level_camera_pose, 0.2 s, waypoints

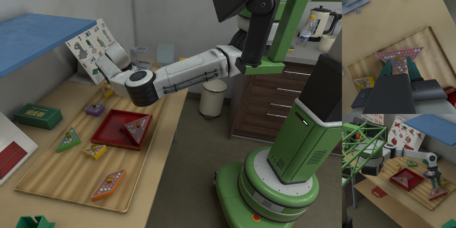R -170 567 959, 22 87 45, 90 0 -44, 42. Base. Camera 667, 2 63 78, 100 -4 0
R458642490522587545590500456042 B500500500

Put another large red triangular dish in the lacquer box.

R457643490522587545590500456042
